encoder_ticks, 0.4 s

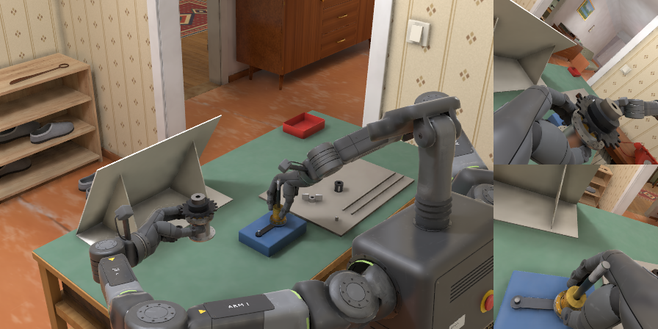R joints 115 36 -112 112 60 -62 105, 533 -81 79, 5 27 -96, 98 -22 0, 28, tips 15 25 124, 24 66 125, 7 70 126, -10 43 56, -22 42 51. L joints 123 72 -127 93 6 59 165, 452 240 222, -42 -89 -15, -90 43 0, 34, tips 15 -22 124, 23 -71 125, 5 -71 125, -10 -43 56, -22 -42 51. Torso joints 223. Base. Camera -465 872 991, 67 -56 -49, -65 -76 0
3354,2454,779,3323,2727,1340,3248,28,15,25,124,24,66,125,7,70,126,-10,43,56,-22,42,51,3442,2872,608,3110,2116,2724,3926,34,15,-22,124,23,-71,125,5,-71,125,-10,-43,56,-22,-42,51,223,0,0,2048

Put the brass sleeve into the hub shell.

3361,2456,783,3324,2736,1337,3242,36,15,21,124,24,71,125,6,73,126,-10,40,63,-21,40,57,3444,2873,608,3111,2116,2724,3928,19,21,-60,109,21,-50,119,6,-56,120,-10,-43,56,-21,-41,51,223,0,0,2048
